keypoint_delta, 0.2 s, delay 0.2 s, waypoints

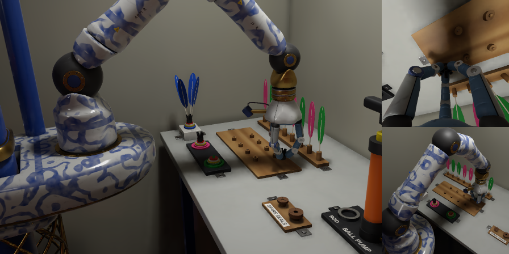R 217 430 931, 0 100 -1, 64 1 77, 11, tips 0 -12 146, 12 6 146, -13 8 146. Base. Camera 475, -2 35 94, 100 6 0

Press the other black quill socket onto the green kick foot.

R430480519504500512496500492t500512494i484493492m516490490 B499499500
